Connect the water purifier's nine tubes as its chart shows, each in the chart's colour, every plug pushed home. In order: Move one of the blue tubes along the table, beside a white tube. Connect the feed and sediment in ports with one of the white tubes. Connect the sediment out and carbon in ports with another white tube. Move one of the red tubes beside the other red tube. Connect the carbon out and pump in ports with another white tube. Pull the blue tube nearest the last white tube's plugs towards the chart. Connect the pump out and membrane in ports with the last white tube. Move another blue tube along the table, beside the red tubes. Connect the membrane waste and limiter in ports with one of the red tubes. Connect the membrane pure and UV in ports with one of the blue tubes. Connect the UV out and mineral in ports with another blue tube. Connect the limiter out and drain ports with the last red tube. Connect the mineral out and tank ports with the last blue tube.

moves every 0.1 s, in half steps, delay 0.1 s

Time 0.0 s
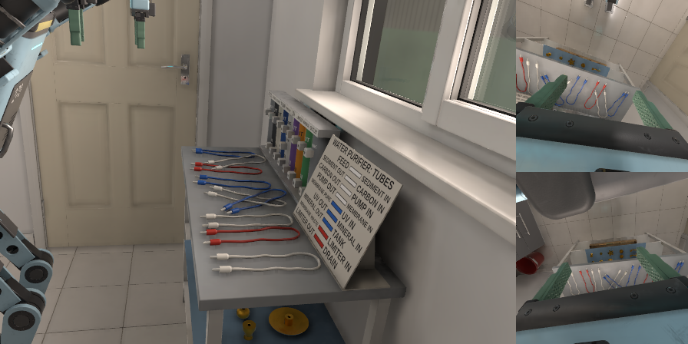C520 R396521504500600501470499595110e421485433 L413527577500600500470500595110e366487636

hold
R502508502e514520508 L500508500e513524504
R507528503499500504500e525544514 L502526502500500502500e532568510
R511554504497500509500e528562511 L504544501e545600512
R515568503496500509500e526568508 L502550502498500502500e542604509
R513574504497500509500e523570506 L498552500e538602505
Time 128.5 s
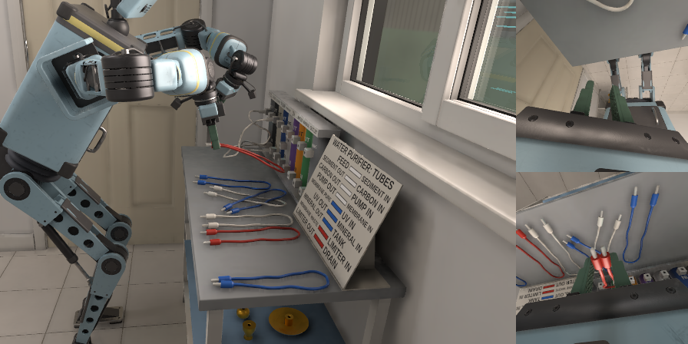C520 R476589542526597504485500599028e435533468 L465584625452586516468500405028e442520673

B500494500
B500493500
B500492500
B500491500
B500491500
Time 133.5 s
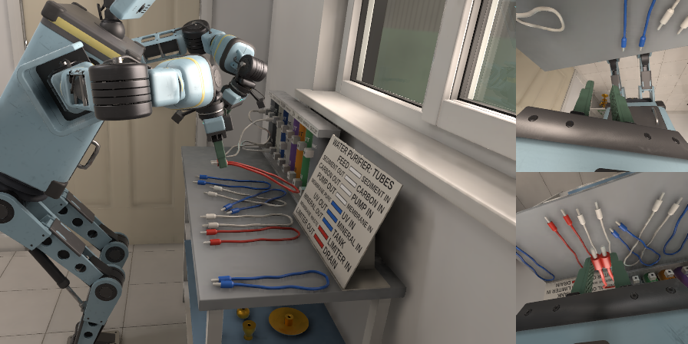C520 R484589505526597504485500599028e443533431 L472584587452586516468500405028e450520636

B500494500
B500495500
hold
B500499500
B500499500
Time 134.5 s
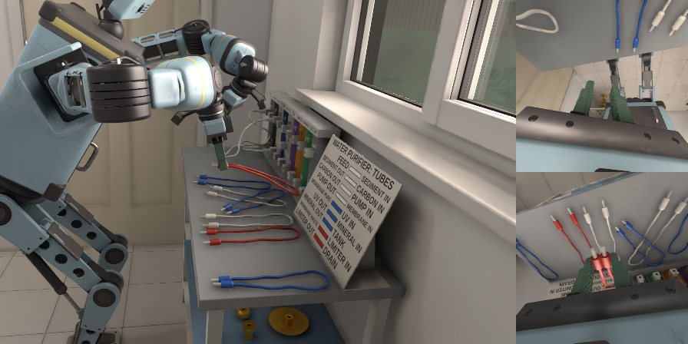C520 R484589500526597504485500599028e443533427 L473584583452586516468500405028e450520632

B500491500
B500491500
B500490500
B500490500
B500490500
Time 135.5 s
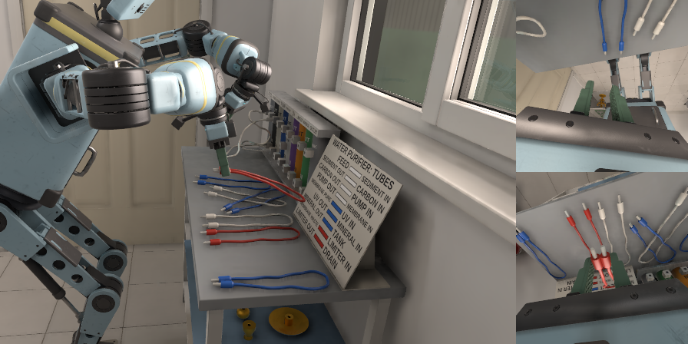C520 R486589491526597504485500599028e445533417 L475584573452586516468500405028e452520622

B500495500
hold
hold
B500499500
B500498500
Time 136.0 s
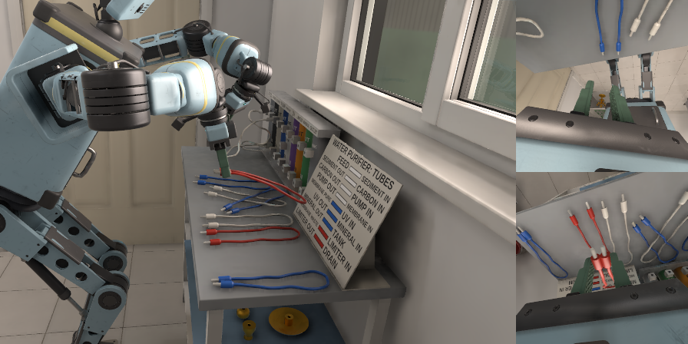C520 R487589489526597504485500599028e446533415 L475584572452586516467500405028e453520620

B500496500
B500494500
B500493500
B500492500
B500491500
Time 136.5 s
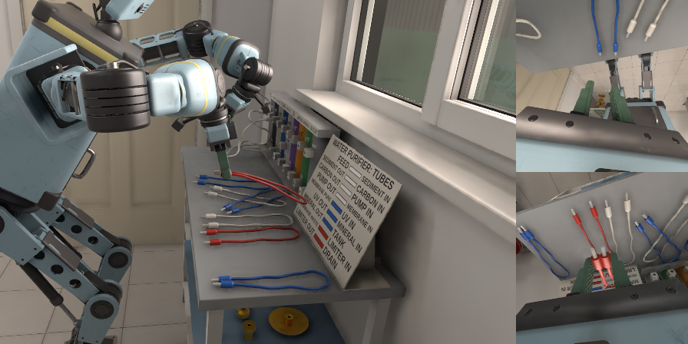C520 R487589486526597504485500599028e446533413 L476584569452586516468500405028e453520618

B500490500
B500490500
B500490500
B500490500
B500491500
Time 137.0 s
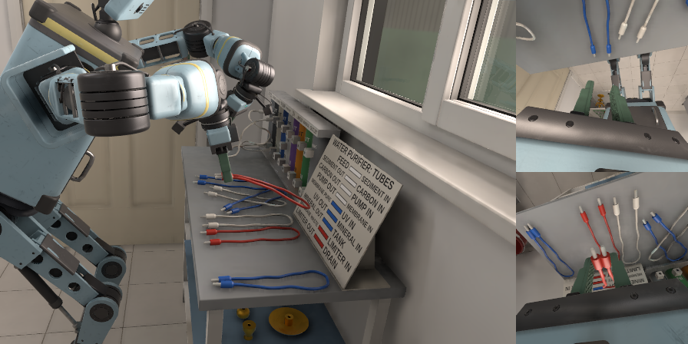C520 R488589481526597504485500599028e447533408 L477584564452586516468500405028e454520613

B500491500
B500492500
B500493500
B499494500
B499496500
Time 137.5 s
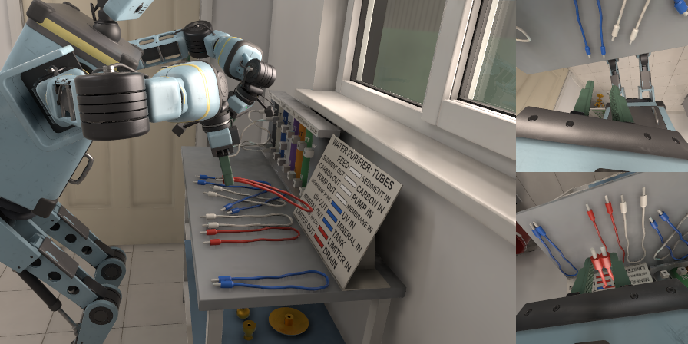C520 R489589477526597504485500599028e448533403 L478584559452586516468500405028e455520608

B500498500
hold
B500499500
B500497500
B500495500
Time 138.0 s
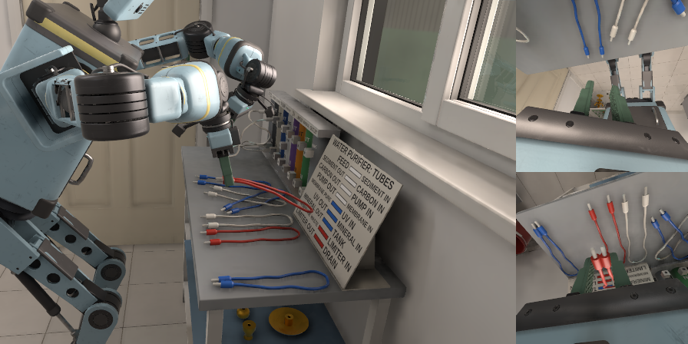C520 R489589476526597504485500599028e448533402 L478584558452586516468500405028e455520607

B500494500
B500493500
B500492500
B500491500
B500490500
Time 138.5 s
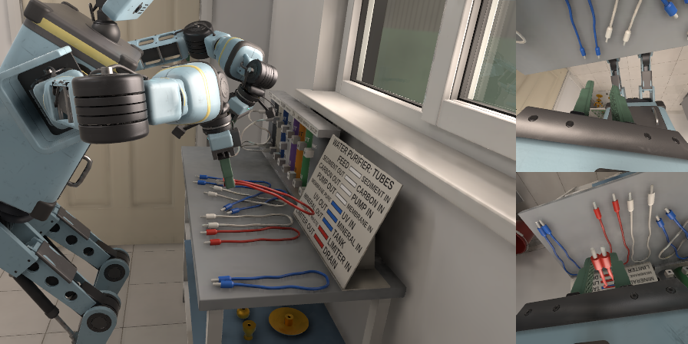C520 R490589472526597504485500599028e449533399 L478584555452586516468500405028e456520603

B500490500
B500490500
B500490500
B500491500
B500491500
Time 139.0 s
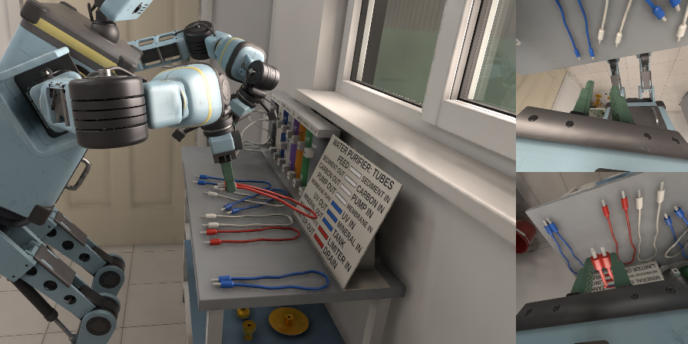C520 R491589467526597504485500599028e450533393 L479584549452586516468500405028e457520598

B500492500
B500493500
B500495500
B500497500
hold
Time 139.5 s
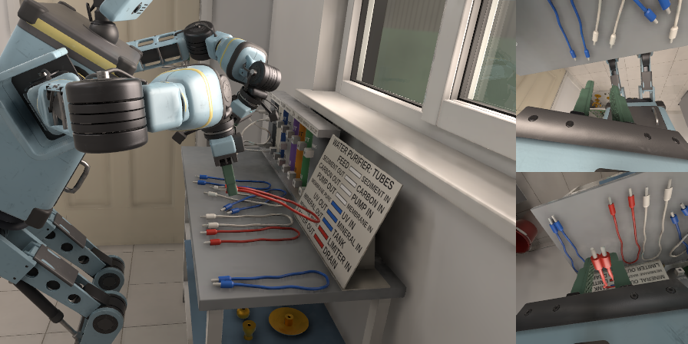C520 R492589463526597504485500599028e451533389 L480584546452586516468500405028e458520594

B500499500
B500498500
B500495500
B500493500
B500492500
